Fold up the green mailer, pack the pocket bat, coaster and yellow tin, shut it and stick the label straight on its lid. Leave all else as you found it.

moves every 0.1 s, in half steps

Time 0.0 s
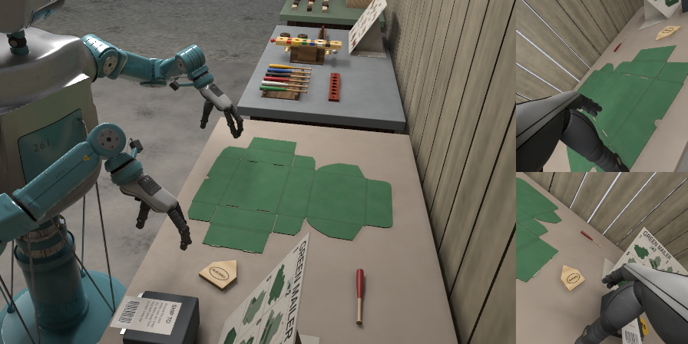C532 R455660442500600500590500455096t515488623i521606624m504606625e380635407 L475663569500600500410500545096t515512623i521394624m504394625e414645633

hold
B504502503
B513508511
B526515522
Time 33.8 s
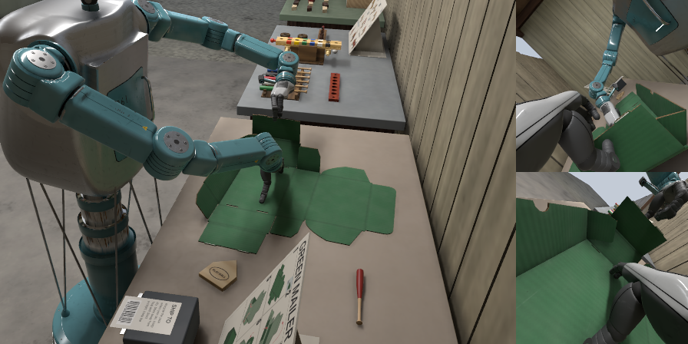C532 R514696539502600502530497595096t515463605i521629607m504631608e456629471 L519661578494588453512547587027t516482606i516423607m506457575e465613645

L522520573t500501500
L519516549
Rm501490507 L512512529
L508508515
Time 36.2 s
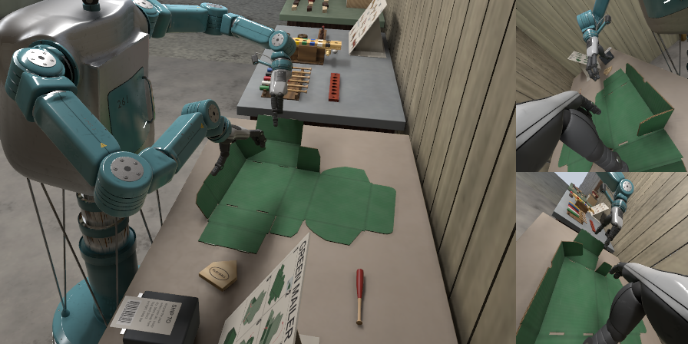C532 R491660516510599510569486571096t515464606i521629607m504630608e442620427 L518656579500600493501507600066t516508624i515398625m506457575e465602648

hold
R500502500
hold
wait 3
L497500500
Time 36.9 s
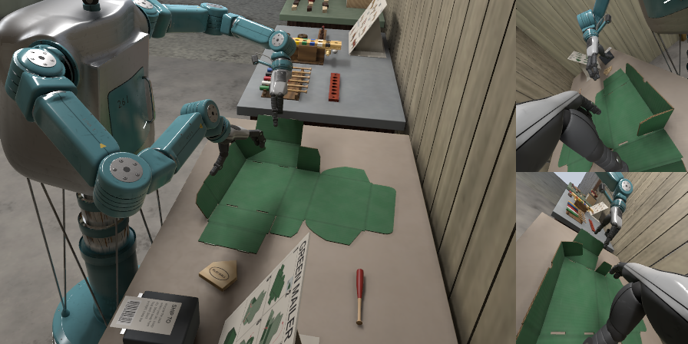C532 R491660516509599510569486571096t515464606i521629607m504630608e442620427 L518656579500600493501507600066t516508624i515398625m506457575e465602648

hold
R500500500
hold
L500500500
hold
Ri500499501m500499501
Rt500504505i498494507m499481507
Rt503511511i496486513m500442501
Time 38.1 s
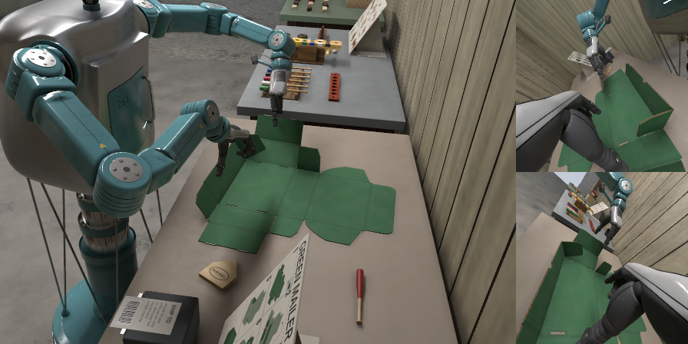C532 R491660516509599510569486571077t516485622i515607623m505546582e442620427 L517656579500600493501507600066t516508624i515398625m506457575e464602649

Rt499503501m501498494
Rm501499496
R496504499t499510502i500494502
R486508498501502498500t500516502i500489502
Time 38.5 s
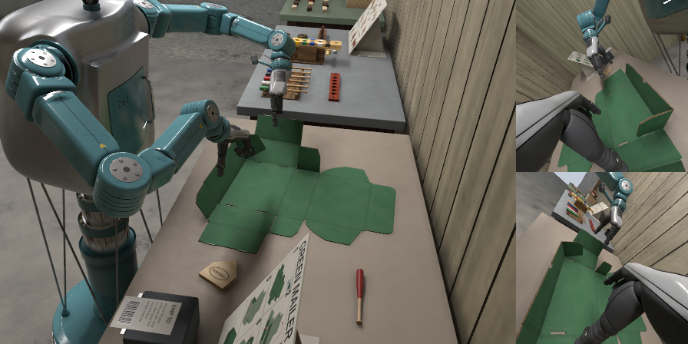C532 R491660516509599510569486571070t515489623i515605624m506544575e442621427 L517656579500600493501507600066t516508624i515398625m506457575e464602649

R476512498503504497500t500515499i500489501 L496504486501498498500
R469516497504506495500t500511495i500489499 L491510458503498500500
R464520496504508495500t500509489i500490492 L484516432504496501500
R460524495505508494500t500511484i500487485 L483520415504496501500
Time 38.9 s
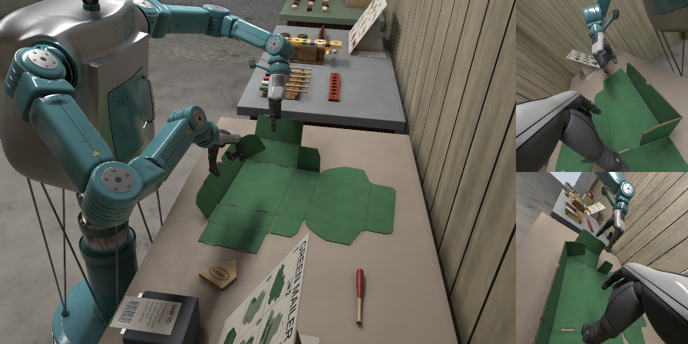C532 R485663516513599512572483568044t516507620i515589624m507544574e437625425 L515658571500600495499505600066t516508624i515398625m506457575e467603646

R460524495505508494500t500507489i501488484 L479522407504496498500
R459522497505508494500t500505492i500497493 L479524404504496498500
R459522497505510494500t500503496i500497495 L480526405504494501500e541514448
R457524495505508494500t500506499i500496500m500500499 L482534409504494501500e539514444
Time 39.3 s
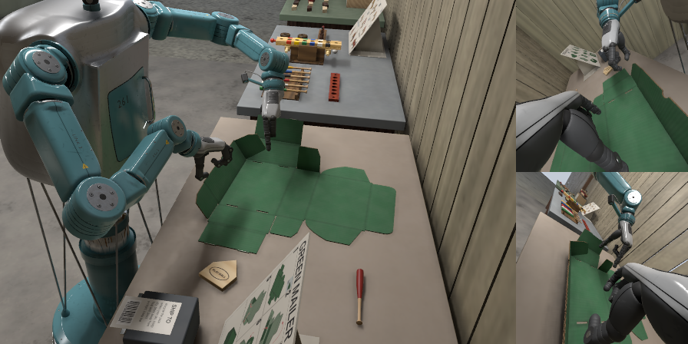C532 R476668515518597514575477562031t516516608i516579610m507544574e428632423 L511663552500600498496502600066t516508624i515398625m506457575e475607636

R458524494504508495500t500501499i500499497m499500500 L484550426503496500500
R459522497504508495500t500504499i500496498 L487572450501498498500
R459522497505508494500t501510497i502490496m500500497e455522494 L493588474
R461522496505508494500t500499500i500501500m500500501 L498594490
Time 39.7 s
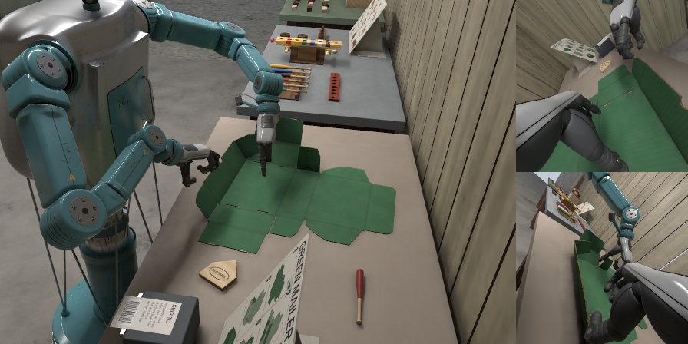C532 R467673514523596516577472557023t516521606i517573607m506544573e418637421 L508677540500600500494500600066t516508624i515398625m506457575e479614627

R469516497504506495500 L500584497
R478512498503504497500 L499564502
R487506500 L500540503
L502518501
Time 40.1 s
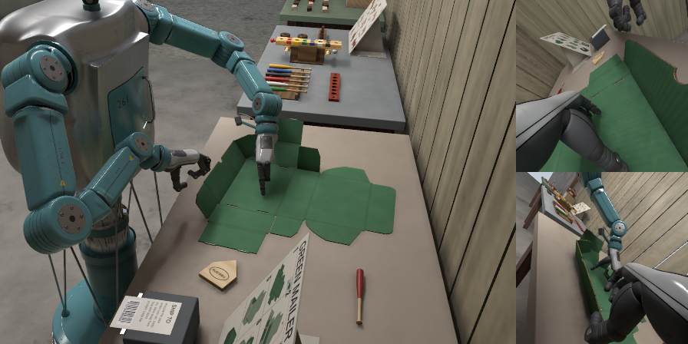C532 R463675514526595518578469553028t516518607i516577608m506544575e411640421 L508691540500600500494500600066t516508624i515398625m506457575e477621624

hold
hold
L500510503t499500500
L500518506i499500500
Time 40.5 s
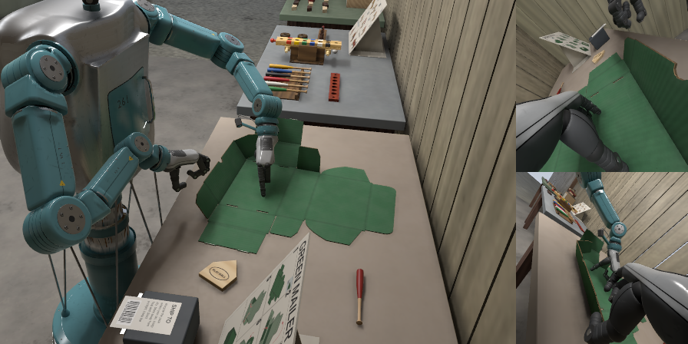C532 R462675514526595518578469554028t516517607i516577608m506544575e411640421 L508691540500600499494501600067t516509624i516398625m506457575e477621624

L499524507
L499530510502500501500
L498530512
Lt499498501
hold
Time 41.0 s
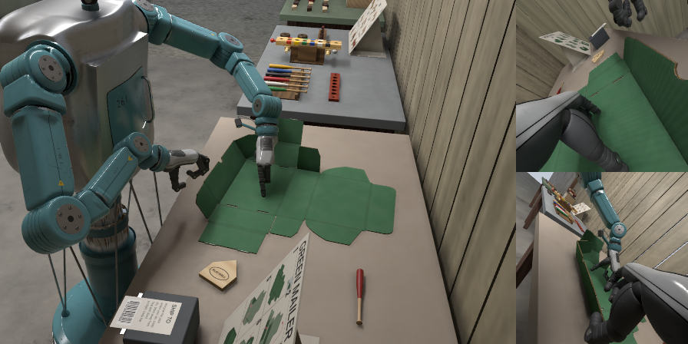C532 R462675514526595518578469554028t516517607i516577608m506544575e411640421 L508691540500600500493500600067t516509624i515398625m506457575e477621624

hold
Lt498498500
hold
Li499502500
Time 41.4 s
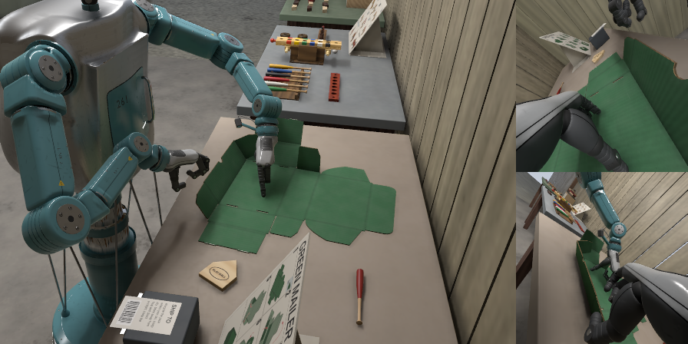C532 R462675514526595518578469554028t516517607i516577608m506544575e411640421 L508691540500600500493500600066t515508624i515397625m506457575e477621624

R506502500 L499530510
hold
R506500500 Li500503501
hold
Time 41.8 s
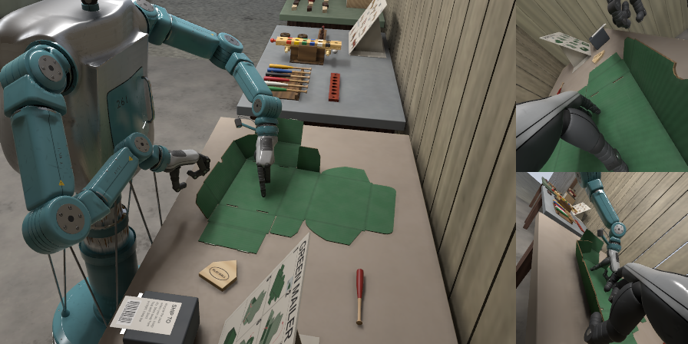C532 R463675513526595518578468554028t516517607i516577608m506544575e412640421 L508691540500600499493501600067t515508624i515397624m506457575e477621624

Lt498498500
hold
R510516498 Lt499500499
R524542494501502498500 Lt497500499i499504501
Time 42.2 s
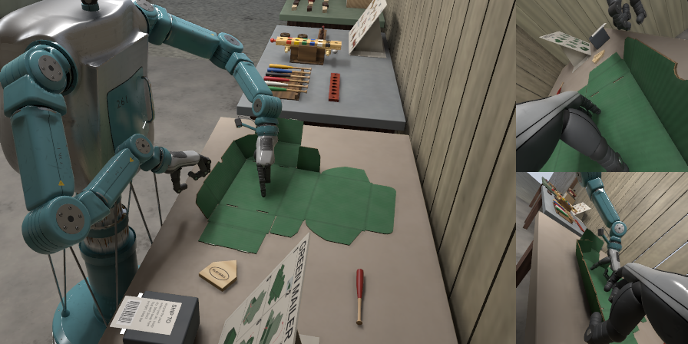C532 R464677513526595518578468553028t516517607i516577608m506544575e412640421 L508691540500600500493500600068t516510623i515397625m506457575e477621624

R539558488500500497500 Lt499496502i500507502m500500499
R548556483497492497500 Lt499490504i500511503m500500497
R553534484493482499500 Li500509502
R553500490489472501500 Lt500493502i500507502m500500497
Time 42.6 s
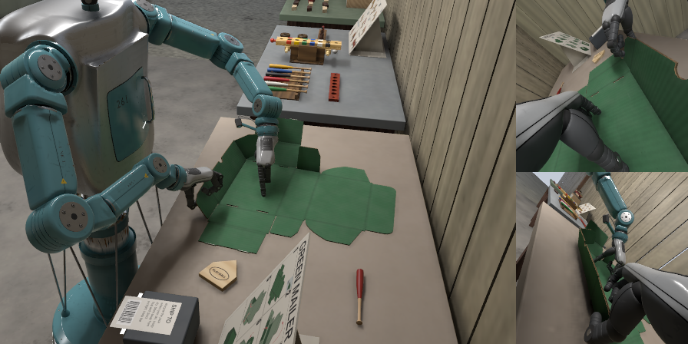C532 R473686510526595517573469561028t516517607i516577608m506544575e414639421 L509691540500600500493500600066t516509624i516400625m506457572e477621624

R551476501486464501500e588432488 Lt500494501i500505501m500500497
R548470514483460501500 Lt499495501i499503501m500500497
R544474529482458500500 Lt499493502i499505501m500500497
R538478539483458499500t499500499 Li500505501m500500497
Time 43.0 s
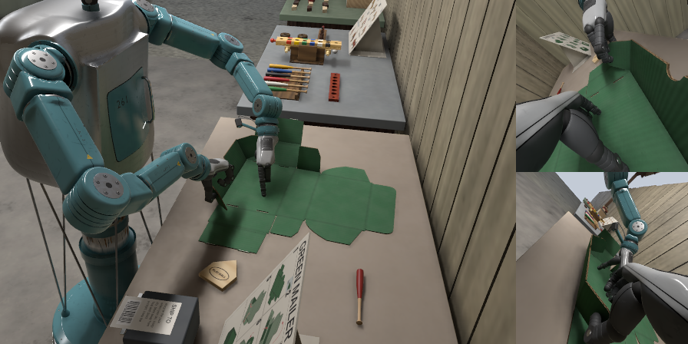C532 R482681513522597512552478582029t516516607i516577608m506544575e432625420 L509691540501600499494501600067t516510624i515399625m506457568e477621624

R531484550484460497500 Lt500494502i500504501
R526492556484462497500 Lt500495501i500504501
R518500562487470497500t500501499 Lt500496501i500503501m500500501
R509508567491482495500 Lt500497501m500500502
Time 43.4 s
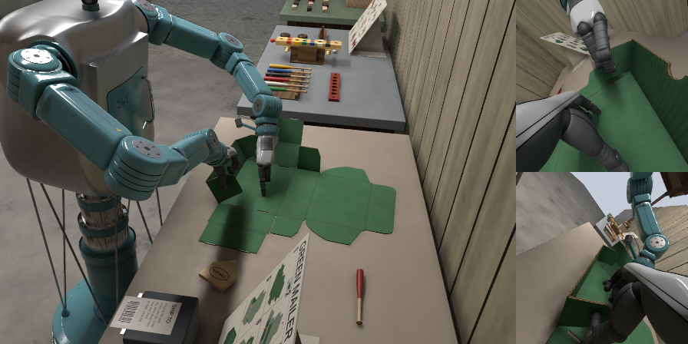C532 R486680525523597508530486594029t516516607i516577608m506544575e449614431 L509691540501600499494501600067t516509624i516398625m506457567e477621624

R494518566495492493500t500501499 Lt499498501i499502501m500500503
R482524558498498490500 Li500503501
R484508531498502493500 Lt500494501i500505501
R498476493e500486487 Lt500492502i500507502m500500499
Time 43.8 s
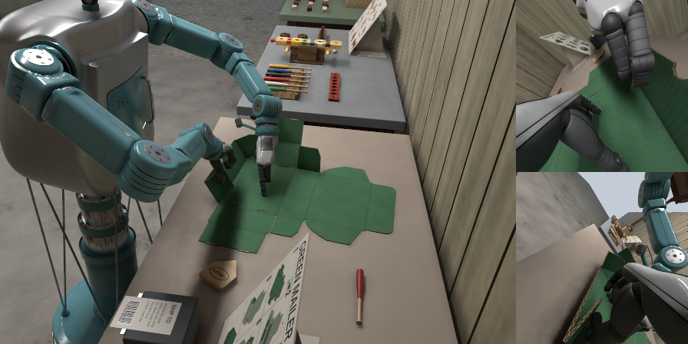C532 R484681534528596506528486595028t515518606i516577608m506544575e451621440 L509691540501600499493501600068t516510624i515398625m506457570e477621624

R501446459e496452458 Lt500490502i500509502m500500497
R487430444e486444439 Lt500492502i500507502
R496442436500506503500e477450437 Lt499494501i499505501
R528476427502516507500e474462447 Lt499495501i499504501
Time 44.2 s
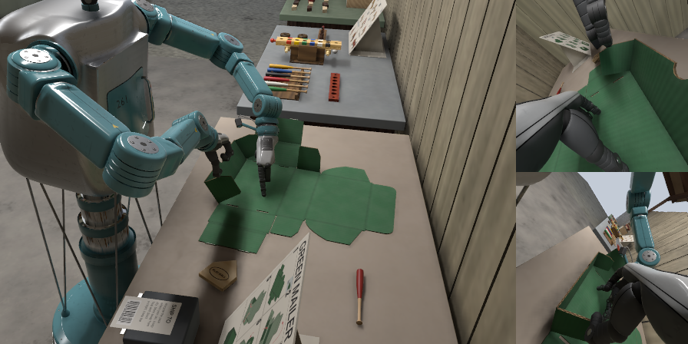C532 R483669522527596505531486594028t516518606i516577608m506544575e449611429 L509691540501600500493500600067t515510624i515399625m506457567e477621624

R558504421504524511500t500499500 Lt500496501i500503501m500500501
R571518419505526512500 Lt500496501m500500502
R574522421504528511500 Li500501500m500500503
R574522421504528511500 Lt500497501m500500503
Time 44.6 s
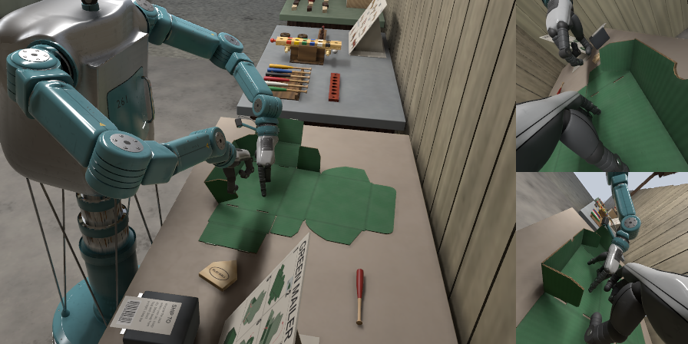C532 R496673505520598504549486586028t516517606i516577608m506544575e444607422 L509691540501600500493500600068t516510623i515399625m506457569e477621624

R574526424504524511500
R576532431502520510500 Lm500500502
R577546442502514507500
R578558456500508503500
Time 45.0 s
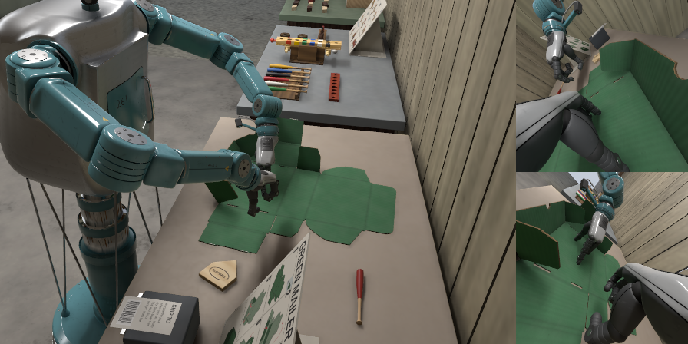C532 R511680491515599504561488579029t516517607i516577608m506544575e446604423 L509691540501600499493501600068t516511624i515400625m506457571e477621624

R574558468 Lm500500501
R561550478
R544538485
R526524491
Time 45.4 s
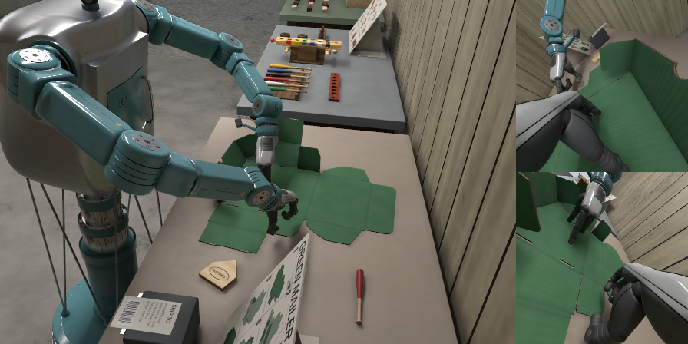C532 R522689487515599504561488578029t516517607i516577608m506544575e450610430 L509691540501600499494501600068t516511624i515400625m506457572e477621624

R514512496500500500500
R507506498
hold
hold
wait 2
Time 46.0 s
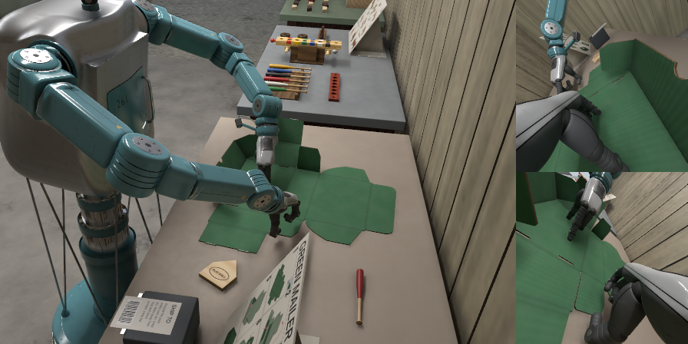C532 R523690487515599504561488578029t516517607i516577608m506544575e450613431 L509691540501600499493501600067t516511624i515400625m506457572e477621624

R503520505
R505538509
R504532514
R507512514500502500500e510500513
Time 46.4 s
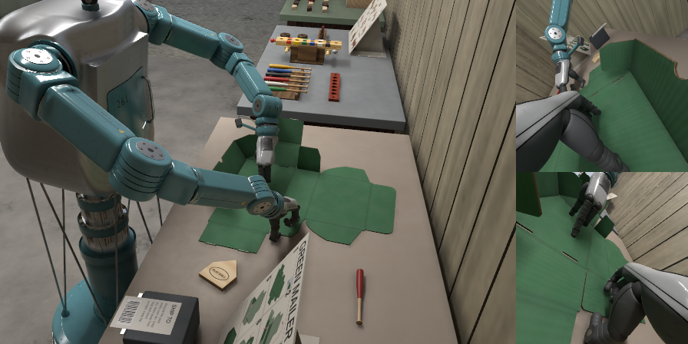C532 R524695488515599504561488578029t516517606i516577608m506544575e450616434 L509691540501600499493501600068t516511624i515400625m506457572e477621624

R506504515
R506504518t501500500
R506498515
R504490514502502501500t503501500
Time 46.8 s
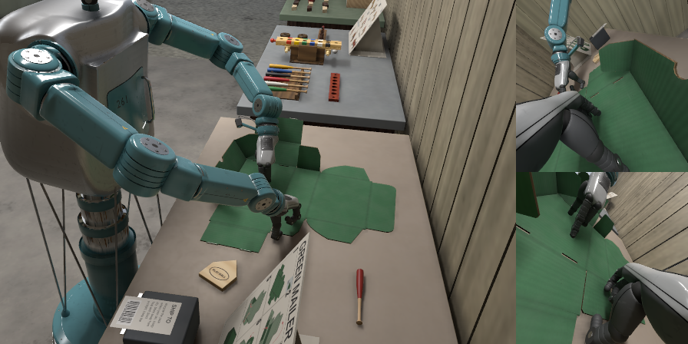C532 R524695490515599503562488578030t514516607i516577608m506544575e452615435 L509691540501600499493501600068t516512623i514401626m506457572e477621624

R505480512503504500500 Lt500495502m500500499
R507472514506504500500t504502499
R507468516506506500500t505503498 Lt500492502i501501500
R506464521504508501500 Lt499483504i501509502m500500499
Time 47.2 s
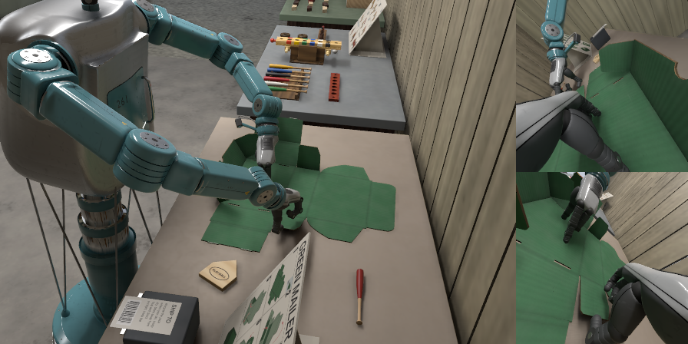C532 R525690491515599505564486576030t514515608i516577608m506544575e452611434 L509691540501600498493502600068t516513623i514403626m506457571e477621625

R508460530506508502500e519452508 Lt500476505i502517503m500500497
R510462537507508501500t505503498e521456515 Lt500477505i502515502
R515468541507510501500t503501499 Lt500481505i502511502m500500497
R519470539507512501500t499499500 Lt500485504i502508501m500500497
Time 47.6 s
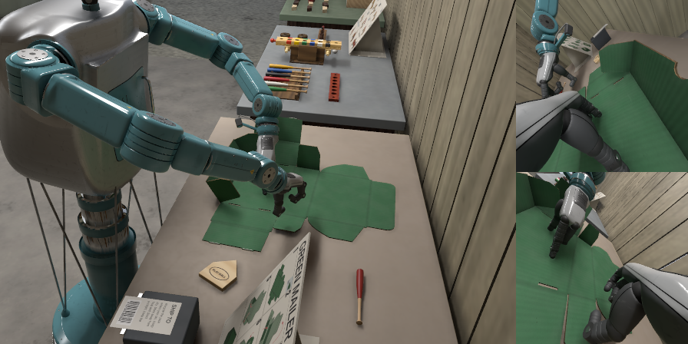C532 R527681498515598508568483571027t519519606i516577608m506544575e456602437 L509691541501600498493502600065t516511623i514405627m506457568e477621625

R518476547507510501500t498498501 Lt499486503i501505501m500500497
R520486554507510498500t498498501 Lt499487503i501504501m500500497
R522498555507512498500 Lt499483504i501507502m500500497
R522508552506512500500 Lt500479504i502511502m500499498
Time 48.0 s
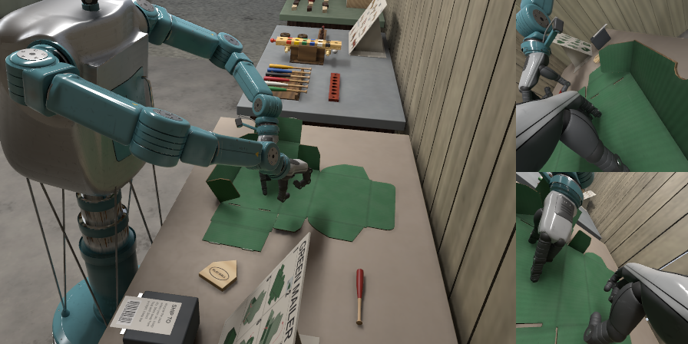C532 R531678509517598512574479565029t517517607i516577608m506544575e459605442 L509691541501600498493502600067t516512623i514404626m506457565e477621625

R519520549506508500500 Lt500484504i502507502
R517530545 Lt500484504i502509502m500499499
R515536538503502500500 Lt500478504i502516502
R513538532 Lt500479504i502515502
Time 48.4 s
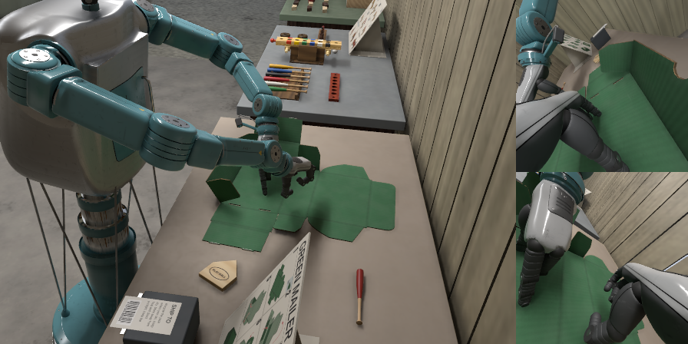C532 R534683518517597514576478561029t516517607i516577608m506544575e460611451 L509691541501600498493502600066t516510624i514403626m506455563e477621625

R512538523 Lt500482504i502512502
R510536516 Lt500485503i502510502
R506530508 Lt499488503i501506502
R503524505 Lt499491502i501504501
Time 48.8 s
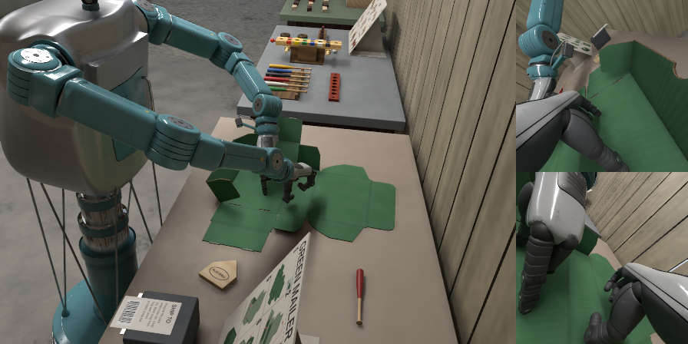C532 R535690522518597514576477561029t516517607i516577608m506544575e461616458 L509691541501600498493502600067t516510624i514402626m506455563e477621625

R503514503 Lt499492502i501502501m500500501
Lt500488503i502505501
Lt500482504i502511502
Lt500473504i502521502
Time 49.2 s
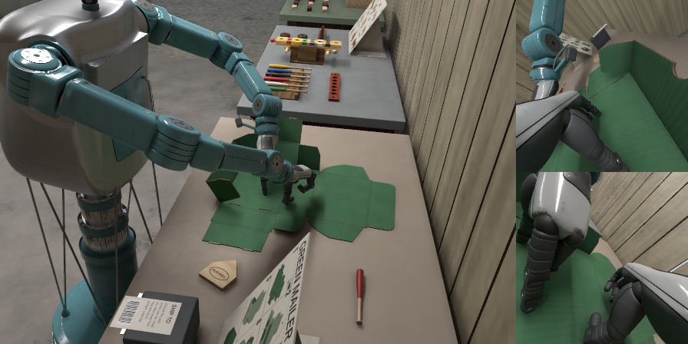C532 R535691523518597514576477561029t516517607i516577608m506544575e461616459 L509691541501600498493502600067t516510624i514402626m506455564e477621625

Lt500475504i502520503
Lt500481504i502514503m500500499
R503504500 Lt500486503i502509502
R501506498 Lt500488503i502507502
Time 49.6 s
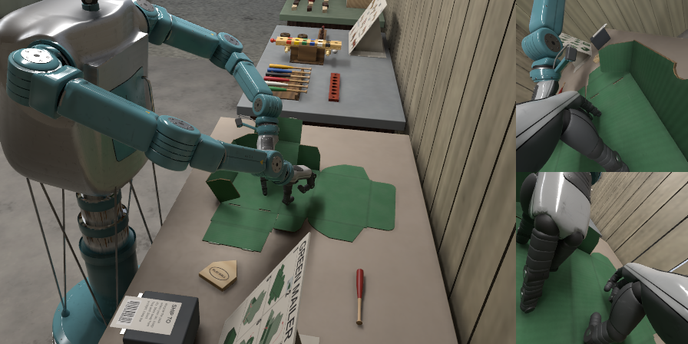C532 R535691523518597514576477561029t516517607i516577608m506544575e461616459 L509691541501600498493502600066t516510624i514403626m506455563e477621625

R501506498
Lt500488503i502507502
Li502506502
Lt499489503
Li501505501
R504494498496496499500t500506500i500495500
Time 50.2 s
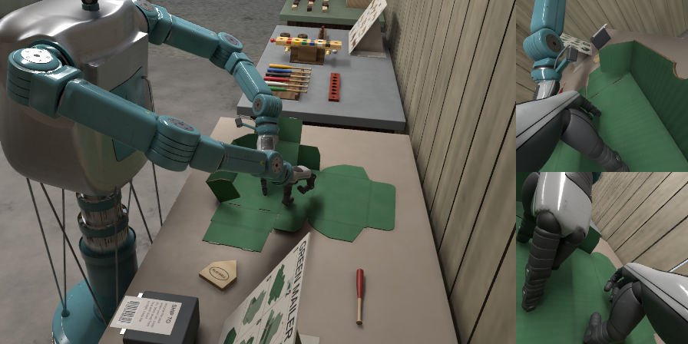C532 R535692522518597514576477561029t516517607i516577608m506544575e461617459 L509691541501600498493502600067t516510624i514402626m506455563e477621625

R504480498487486497500
R504468495481478497500e513460497 Lt500491502i502504501
R503464490478472495500i501495500e508468491 Lt500493502i502502501m500500501
R501470474478470495500i500495500e502478478 Lt500494502i502501501m500500503
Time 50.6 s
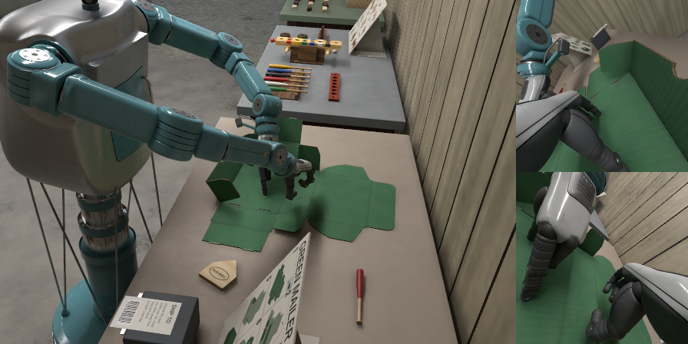C532 R535686521519598505566483573020t516522607i517572608m506544575e463610459 L509691541501600498493502600067t515511624i514402626m506455563e477621625

R498480459478470495500i501495500 Lt500493502i502502501m500501504
R495490444478470492500t500496500i501495500 Lt499490502i501505501
R494494435478470492500i501495500 Lt500484504i502510502m500500501
R494500435480472493500i500495500 Lt500479504i502515503m500499498
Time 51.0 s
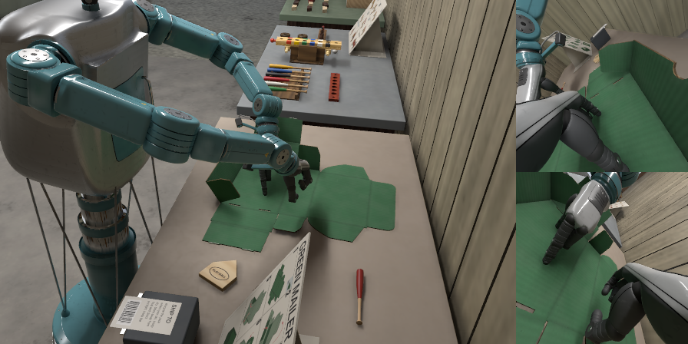C532 R534682510525597494548493587019t516520607i518566608m506544575e461608451 L509691541501600498493502600067t515511623i514402626m506456567e477621625

R495504446482474493500i500495500 Lt500481504i502514503
R496506468488480495500i500495500 Lt500485503i502510502m500500497
R500504484493490499500i501495500 Lt500484503i502510502m500500498
Ri501495500
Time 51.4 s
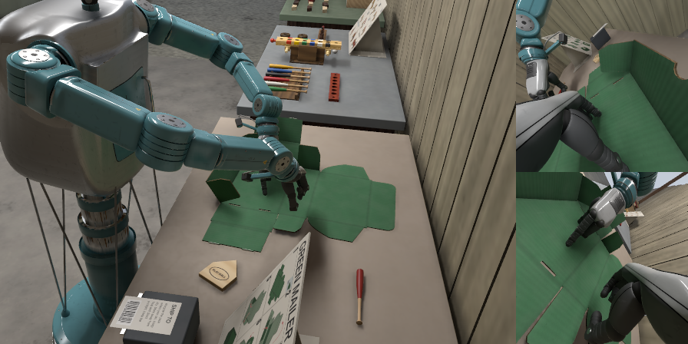C532 R533682502529595489535500594018t516519607i518560608m506544574e459608446 L509691540501600498493502600066t516511623i514404626m506456564e477621624

R503502500500500500500i501495500 Lt500479504i502513502
Ri500495500 Lt500483504i502509502
Ri500495500 Lt499487503i501505501
Ri500495500 Lt499489503i501502501
